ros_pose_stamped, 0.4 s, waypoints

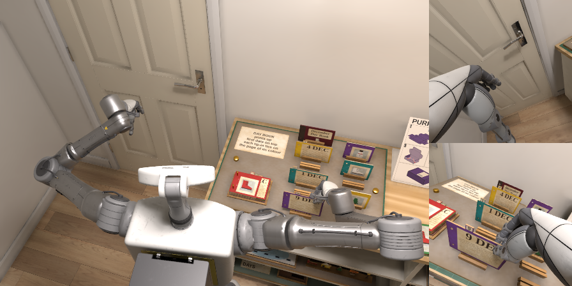R 370 -432 150, 1 27 -96, 99 -15 -3, 0, tips 18 45 134, 24 59 135, 6 59 135, -11 60 131. L 584 335 292, 0 0 -100, -100 0 0, 104, tips 9 10 133, 25 -112 135, 7 -113 135, -11 -113 131. Base. Camera -467 -243 1523, 61 14 -78, 15 -99 -6
right_pose: {position: {x: 0.3700, y: -0.4325, z: 0.1503}, orientation: {x: -0.754, y: -0.643, z: -0.094, w: 0.102}}
right_gripper: {position: 0.0000}
right_thumb: {thumb_x: 0.0176, thumb_y: 0.0446, thumb_z: 0.1339}
right_index: {index_x: 0.0240, index_y: 0.0585, index_z: 0.1350}
right_middle: {middle_x: 0.0061, middle_y: 0.0586, middle_z: 0.1347}
right_ring: {ring_x: -0.0113, ring_y: 0.0598, ring_z: 0.1310}
left_pose: {position: {x: 0.5837, y: 0.3347, z: 0.2915}, orientation: {x: 0.708, y: -0.707, z: -0.001, w: 0.000}}
left_gripper: {position: 0.1037}
left_thumb: {thumb_x: 0.0088, thumb_y: 0.0099, thumb_z: 0.1331}
left_index: {index_x: 0.0249, index_y: -0.1125, index_z: 0.1348}
left_middle: {middle_x: 0.0065, middle_y: -0.1125, middle_z: 0.1353}
left_ring: {ring_x: -0.0114, ring_y: -0.1132, ring_z: 0.1313}
base: {forward: 0.0000, left: 0.0000, turn_left: 0.000}

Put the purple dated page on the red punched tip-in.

right_pose: {position: {x: 0.4563, y: -0.3913, z: 0.1998}, orientation: {x: -0.771, y: -0.598, z: 0.028, w: 0.217}}
right_thumb: {thumb_x: 0.0214, thumb_y: 0.0657, thumb_z: 0.1252}
right_index: {index_x: 0.0229, index_y: 0.0471, index_z: 0.1305}
right_middle: {middle_x: 0.0056, middle_y: 0.0528, middle_z: 0.1328}
right_ring: {ring_x: -0.0114, ring_y: 0.0604, ring_z: 0.1309}
left_pose: {position: {x: 0.5846, y: 0.3358, z: 0.2905}, orientation: {x: 0.707, y: -0.707, z: -0.001, w: 0.001}}
base: {forward: 0.0000, left: 0.0002, turn_left: 0.000}
